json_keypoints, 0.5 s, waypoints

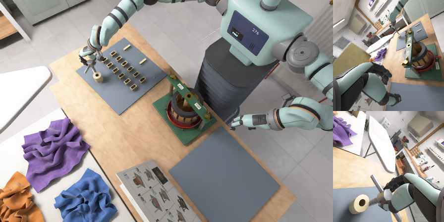R 678 -427 126, 0 0 -100, 73 -68 0, 22, tips 13 22 104, 20 56 105, 5 57 105. L 433 279 297, 0 0 -100, -72 70 0, 44, tips 12 -11 104, 20 -67 105, 5 -68 106. Base. Camera 800 266 952, -28 -28 -92, -77 64 4
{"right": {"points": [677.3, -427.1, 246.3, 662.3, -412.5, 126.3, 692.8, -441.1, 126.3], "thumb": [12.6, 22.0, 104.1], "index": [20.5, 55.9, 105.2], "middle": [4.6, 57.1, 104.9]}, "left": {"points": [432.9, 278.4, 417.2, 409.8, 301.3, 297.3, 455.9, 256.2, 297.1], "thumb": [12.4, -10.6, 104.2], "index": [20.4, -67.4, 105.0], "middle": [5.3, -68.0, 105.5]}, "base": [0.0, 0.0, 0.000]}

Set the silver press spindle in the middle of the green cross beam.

{"right": {"points": [677.2, -427.7, 281.1, 667.5, -418.1, 161.1, 687.3, -436.7, 161.1], "thumb": [15.7, 47.3, 95.2], "index": [18.3, 42.2, 101.5], "middle": [4.8, 45.2, 100.0]}, "left": {"points": [433.2, 278.2, 417.1, 410.0, 301.1, 297.2, 456.3, 255.9, 297.0], "thumb": [12.5, -10.6, 104.2], "index": [20.4, -67.3, 105.0], "middle": [5.2, -68.0, 105.5]}, "base": [0.0, -0.1, 0.000]}
